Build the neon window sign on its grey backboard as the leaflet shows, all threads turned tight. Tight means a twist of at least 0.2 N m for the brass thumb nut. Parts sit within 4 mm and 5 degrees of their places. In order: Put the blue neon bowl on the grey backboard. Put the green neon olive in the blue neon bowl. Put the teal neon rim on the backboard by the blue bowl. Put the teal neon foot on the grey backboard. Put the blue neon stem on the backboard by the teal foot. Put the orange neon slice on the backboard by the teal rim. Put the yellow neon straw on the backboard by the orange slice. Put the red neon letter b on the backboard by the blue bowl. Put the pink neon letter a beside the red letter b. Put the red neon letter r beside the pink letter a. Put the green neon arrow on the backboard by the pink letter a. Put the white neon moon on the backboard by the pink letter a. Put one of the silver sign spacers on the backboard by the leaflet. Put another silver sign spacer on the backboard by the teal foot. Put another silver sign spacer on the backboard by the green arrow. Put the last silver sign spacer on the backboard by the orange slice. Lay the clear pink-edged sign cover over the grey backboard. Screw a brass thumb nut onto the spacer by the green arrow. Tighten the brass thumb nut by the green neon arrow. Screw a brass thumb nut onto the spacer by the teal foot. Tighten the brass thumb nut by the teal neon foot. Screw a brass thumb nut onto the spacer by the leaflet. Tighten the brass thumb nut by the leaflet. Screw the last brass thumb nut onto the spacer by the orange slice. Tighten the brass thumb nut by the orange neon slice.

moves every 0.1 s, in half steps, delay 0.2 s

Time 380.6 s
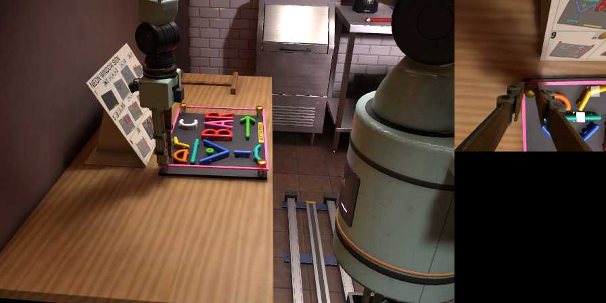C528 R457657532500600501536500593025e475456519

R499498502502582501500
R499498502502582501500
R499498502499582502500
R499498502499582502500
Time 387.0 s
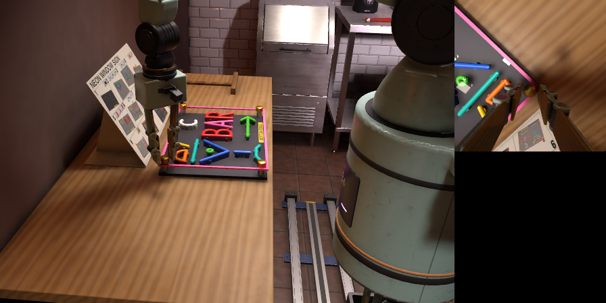C528 R457657532500600501419500441035e475456519

R500500500500502500478
hold
R500500500
hold
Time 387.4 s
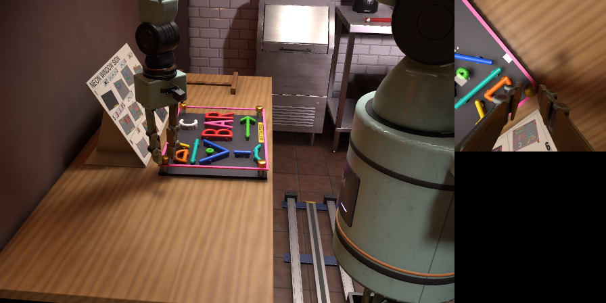C528 R457657532500600501423500437035e475456519

hold
hold
hold
hold
hold
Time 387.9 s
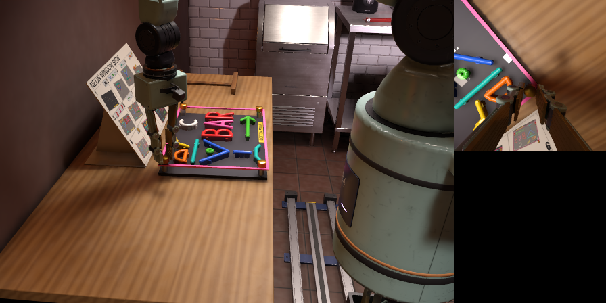C528 R457657532500600501423500437026e475456519

hold
hold
hold
R500500500500534500500
R500500500500566500500
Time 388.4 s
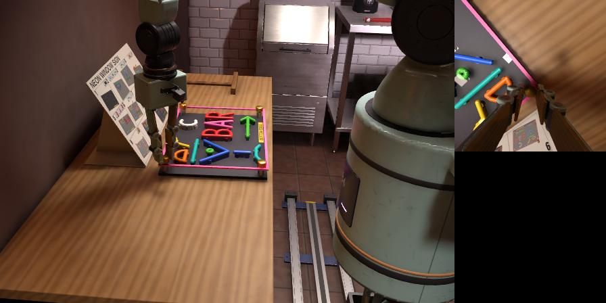C528 R457657532500600501423500437025e475456519

R500500500500580500500
R500500500500582500500
R500500500500582500500
R500500500500582500500
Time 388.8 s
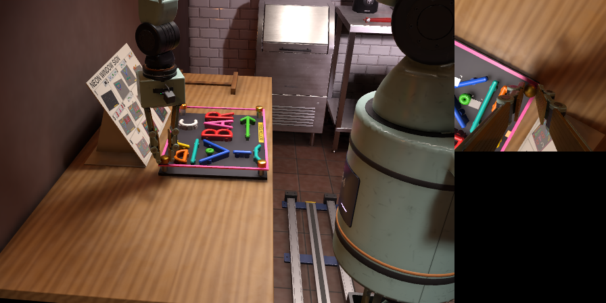C528 R457657532500600501401500486025e475456519

R500500500499580502500
R500500500499580502500
R500500500500582500500
R499500502501582498500
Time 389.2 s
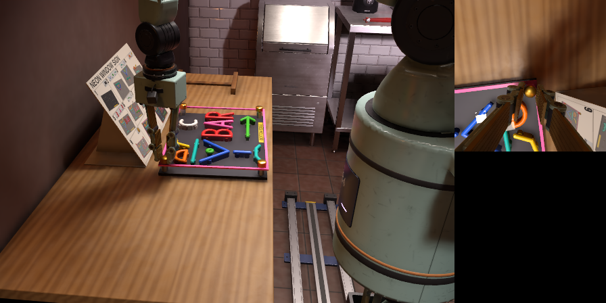C528 R457657532499600500411500545025e475456520

R500500500500580500500
R500500500499580502500
R500500500500582500500
R500500500501582498500
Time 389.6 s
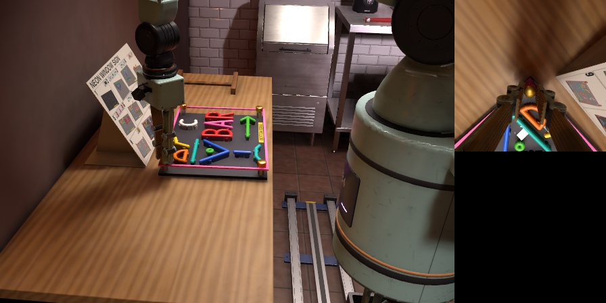C528 R457657532500600500446500584025e475456519

R500500500500582500500
R500500500499582502500
R500500500500582500500
R500500500501582498500
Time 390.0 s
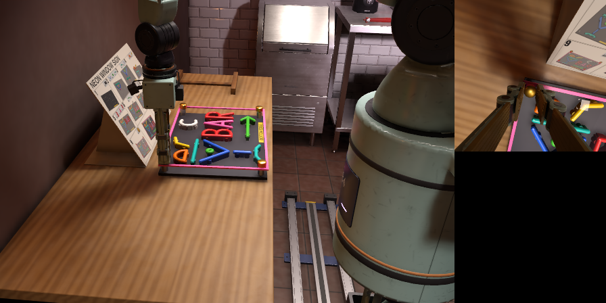C528 R457657532500600500504500600025e475456519

R500500500500584500500
R500500500500586503500
R500500500502584501500
R499500502500582500500
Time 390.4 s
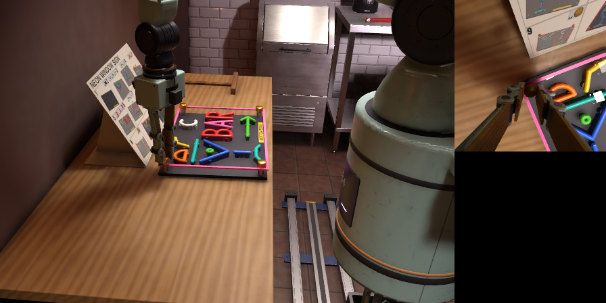C528 R457657532500600500561500580025e475456519

R499500502498582499500
R500500500500582500500
R500498500502582501500
R500498500502582501500
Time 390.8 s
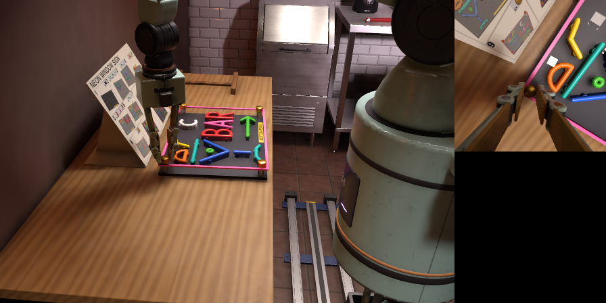C528 R457657532500600500597500523025e475456519

R500498500497582500500
R500498500500584500500
R500498500500582500500
R500498500500584500500
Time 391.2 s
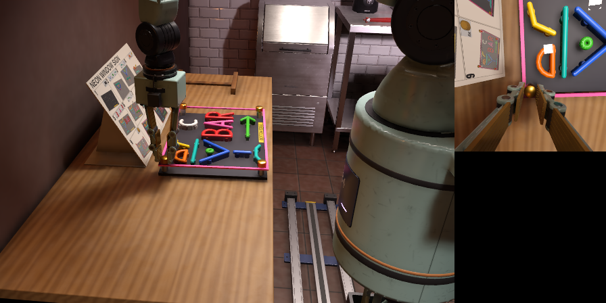C528 R457657532500600499596500470025e475456519

R500498500499584502500
R500498500502582501500
R500498500501580498500
R500498500500580500500
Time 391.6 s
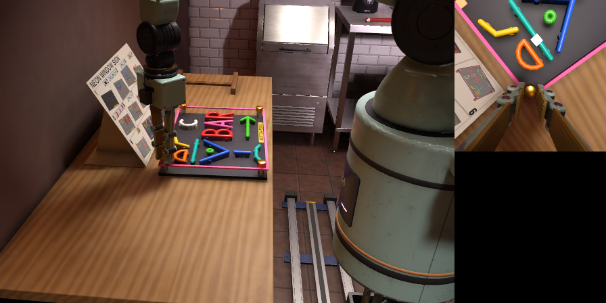C528 R457657532500600500561500421025e475456520

R500498500500582500500
R500498500500586500500
R500498500502582501500
R500498500502570501510
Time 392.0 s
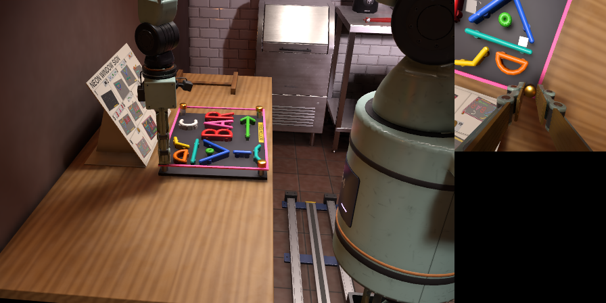C528 R457657532501600500505500400025e475456519

R499498502500546500500
hold
hold
hold
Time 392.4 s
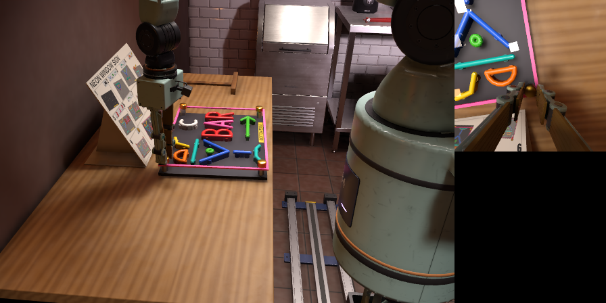C528 R457657532499600500464500407032e475456519

hold
hold
hold
R501500498501466498500
R500500500501432498500
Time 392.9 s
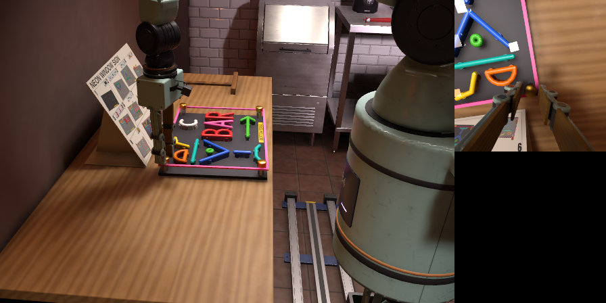C528 R457657532500600500464500407035e475456519

R500500500500418500500
R500500500500420500500
R500500500500418500500
R500500500500418500500
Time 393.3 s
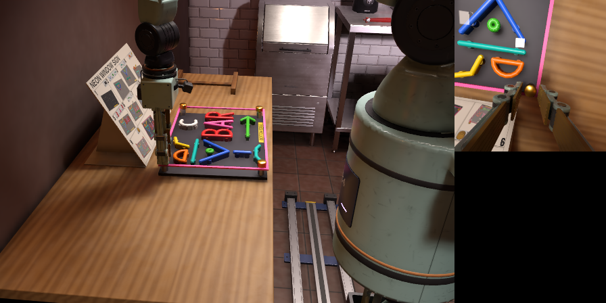C528 R457657532500600501510501400035e475456519

R500500500500420500500
R500500500500420500500
R500500500500418500500
R500500500501418498500
